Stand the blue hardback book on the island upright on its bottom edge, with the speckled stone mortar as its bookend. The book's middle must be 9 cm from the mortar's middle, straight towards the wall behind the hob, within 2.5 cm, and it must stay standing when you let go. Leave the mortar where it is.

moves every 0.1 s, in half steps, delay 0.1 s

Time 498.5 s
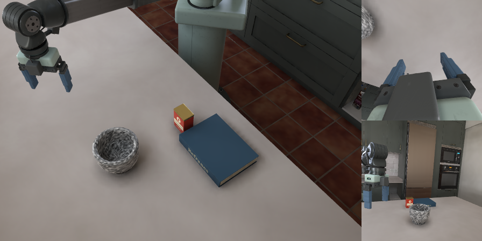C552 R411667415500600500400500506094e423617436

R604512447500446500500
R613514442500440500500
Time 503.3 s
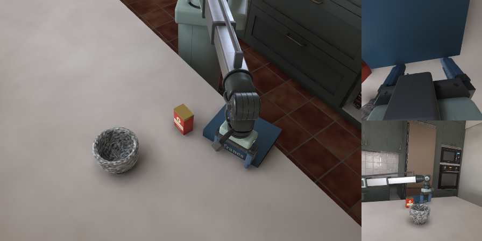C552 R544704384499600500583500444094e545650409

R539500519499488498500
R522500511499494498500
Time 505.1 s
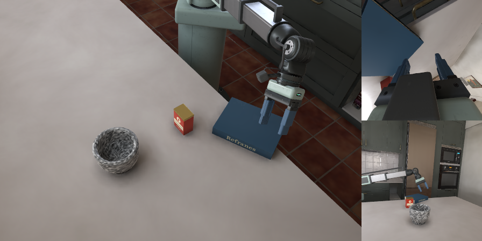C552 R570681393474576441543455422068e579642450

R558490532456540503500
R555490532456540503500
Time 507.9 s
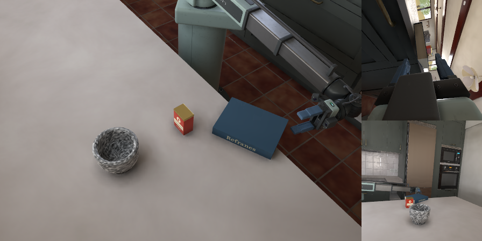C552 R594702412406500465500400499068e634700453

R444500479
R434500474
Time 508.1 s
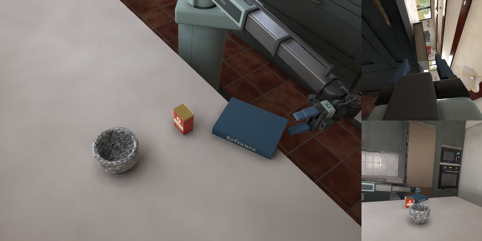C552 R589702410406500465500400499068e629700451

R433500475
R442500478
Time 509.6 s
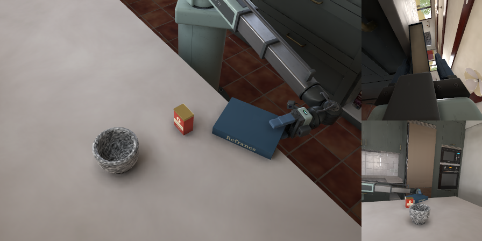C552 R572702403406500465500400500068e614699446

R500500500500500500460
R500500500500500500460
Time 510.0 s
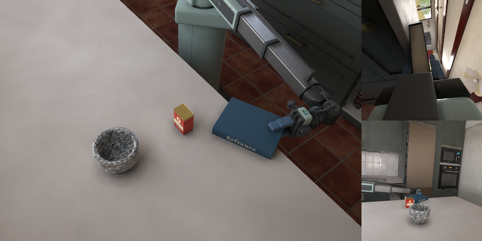C552 R572702403406500465500400500039e615699446

hold
hold
R500492500
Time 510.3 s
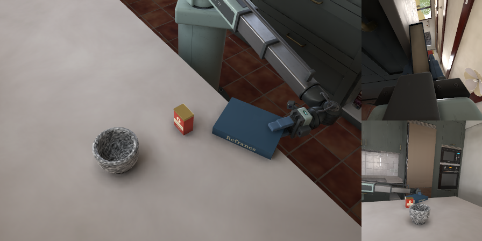C552 R572702403406500465500400500039e615699446

R500480500
R496462498
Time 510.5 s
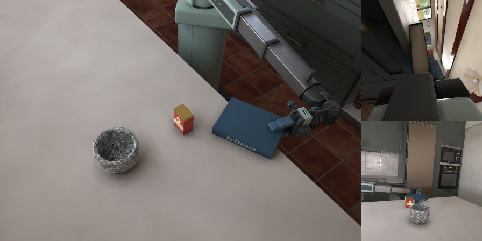C552 R572701403406502465498400500039e614698446

R489446493
R479438487501500507500
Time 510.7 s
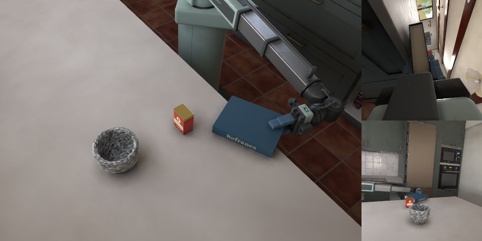C552 R571696403406502465498400500039e614693445

R472440479
R469452479
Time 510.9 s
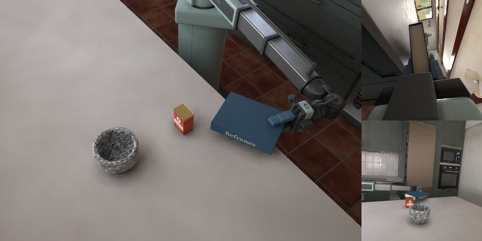C552 R568690401406501465499400500039e611688444

R476466484
R487476490
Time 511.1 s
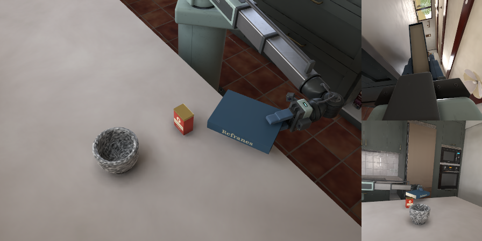C552 R565687399406501465499400500039e609685442

R496488495
hold
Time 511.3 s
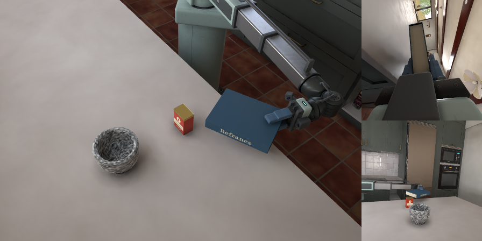C552 R565685398406501465499400500039e608684441

hold
R498496501499500506500
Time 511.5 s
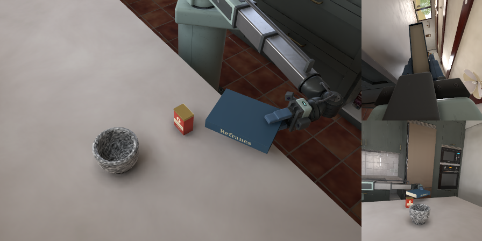C552 R565685398406501465499400500039e608685441

hold
hold
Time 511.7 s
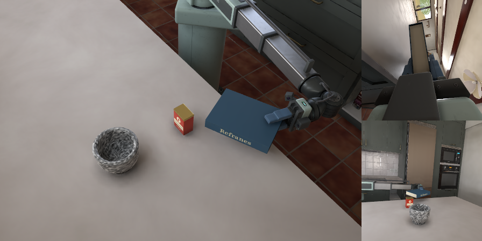C552 R565685398406500465500400500039e608685441

R497488500502498499500
R493478498501494494500
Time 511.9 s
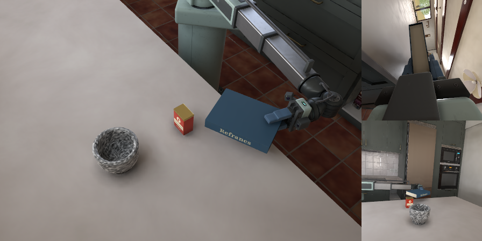C552 R564685398407502464498400500039e608684442

R486460496501490489500
R479450494503488482500
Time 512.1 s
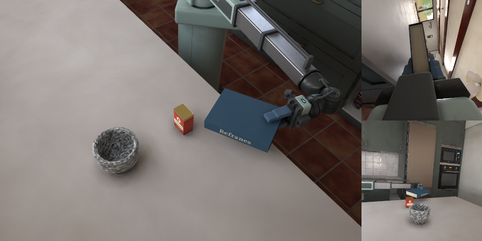C552 R563682398408507461493400500039e606679443

R472438495504486476500
R466432494503484472500
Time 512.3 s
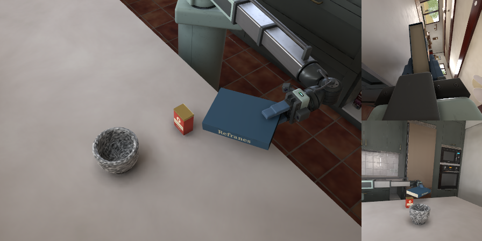C552 R561676397411517457483402498039e602669445

R462428492501482470500
R458428493501482470500
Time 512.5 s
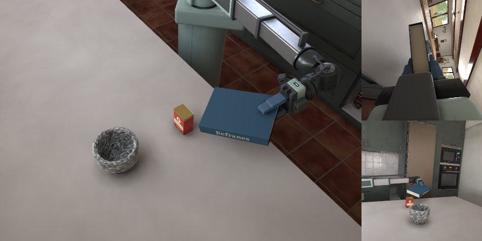C552 R557669396417527451471404496039e596657447

R452430493500480469500
R449436495501482470500
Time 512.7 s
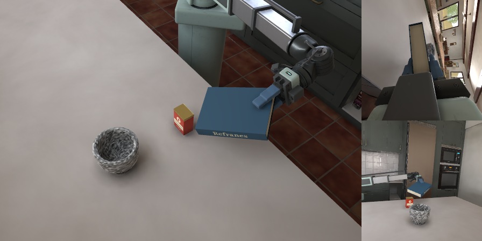C552 R552663395425538446459409493039e587646450

R442440493501482470500
R438444494501482470500
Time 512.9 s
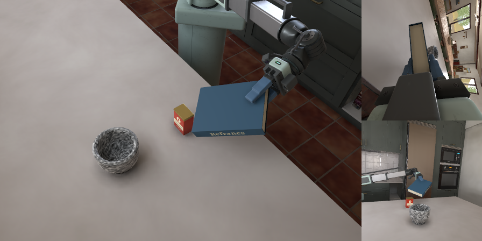C552 R546657395435547441448415489039e577636452

R434452495501482470500
R428458498502482467500
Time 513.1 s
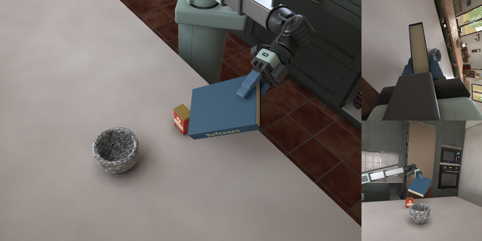C552 R540652394445555437439422484039e566628453

R426470499503482469500
R422474500501482470500
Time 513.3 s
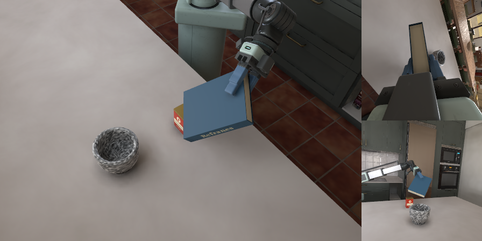C552 R532649394457563435431431479039e553622455

R420484501500482469500
R420492504500482469500
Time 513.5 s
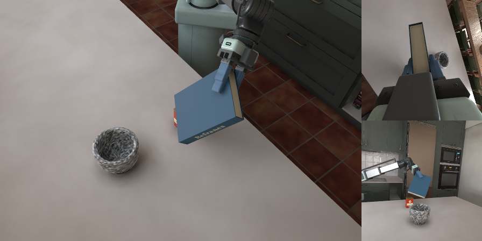C552 R524647394470567432424440474039e540618456

R420500507502482467500
R420504507502482467500
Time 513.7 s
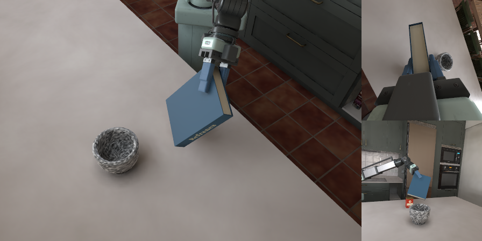C552 R516648394484571431419450468039e526617457

R420510507502484467500
R423516507500484469500
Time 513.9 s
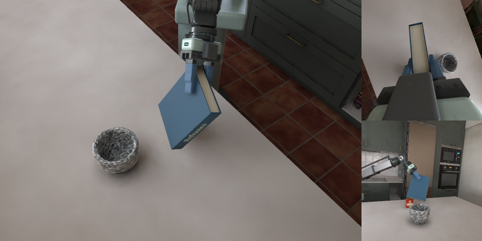C552 R508649395497573431416461462039e512617457

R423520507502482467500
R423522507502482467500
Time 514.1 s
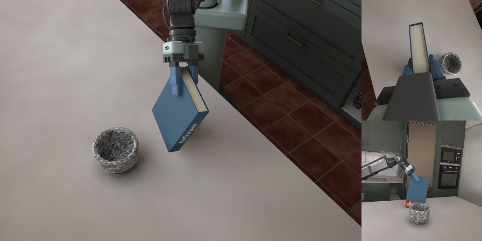C552 R501651396511572432415472456039e499619458

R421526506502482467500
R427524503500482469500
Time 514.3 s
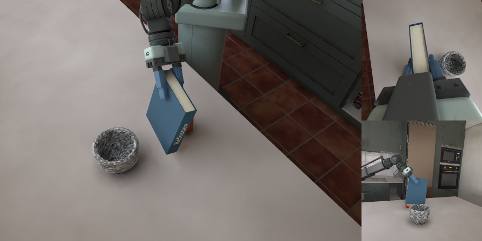C552 R492654396524571433415483450038e485622457

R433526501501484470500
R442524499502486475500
